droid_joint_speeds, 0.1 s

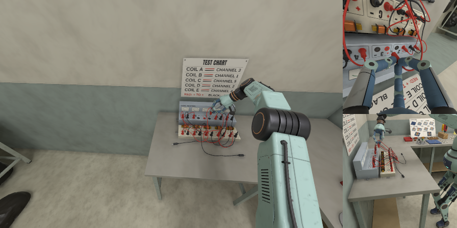R joints 15 51 45 39 78 -97, 684 -30 194, 18 57 -80, 23 77 59, 5, tips 0 -17 147, 8 0 142, -7 -1 142. Torso joints 282. Base. Camera 56 215 691, 75 5 -66, 6 -100 0

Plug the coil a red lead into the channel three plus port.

[-0.01, 0.43, -0.42, 0.39, -0.08, 0.07, 0.97, 0.000, 0.000, 0.000, 0.000, 0.000, 0.000, 0.000, 0.000, 0.000, 0.000, 0.000, 0.000, 0.00]
